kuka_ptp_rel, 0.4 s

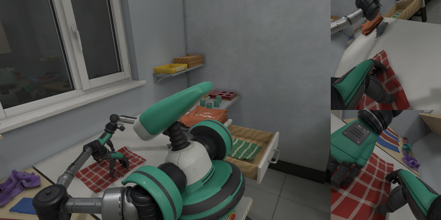R joints 102 18 -65 60 96 -76 -44, 672 -10 825, 2 1 -100, 15 99 1, 84, tips 15 -3 125, 21 96 126, 4 96 125, -13 97 122, -28 97 106. L joints 111 40 -89 100 114 -61 -41, 524 16 795, 0 -1 -100, 7 100 -1, 74, tips 14 -2 124, 21 -90 125, 3 -91 125, -13 -86 122, -27 -87 109. Torso joints 86. Base. Camera -257 531 1442, 60 -72 -35, -79 -61 -9

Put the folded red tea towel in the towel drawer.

R: PTP_REL {A1 -1.59, A2 0.90, A3 -0.64, A4 3.29, A5 -1.88, A6 2.33, A7 1.55}
L: GRIP(72.8)
